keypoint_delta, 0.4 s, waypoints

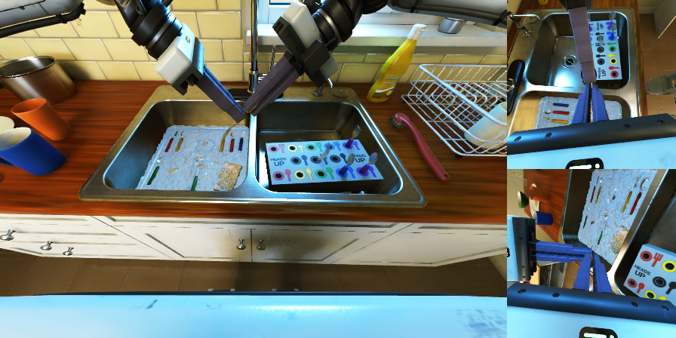R -2 206 333, -69 71 -13, 70 70 13, 7. L -35 220 328, 57 82 10, 17 0 -98, 5. Base. Head 0 52. Camera 489, 0 79 62, 100 0 0

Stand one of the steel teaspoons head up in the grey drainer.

R500500500504503501493493499 L501501500507499461492500539
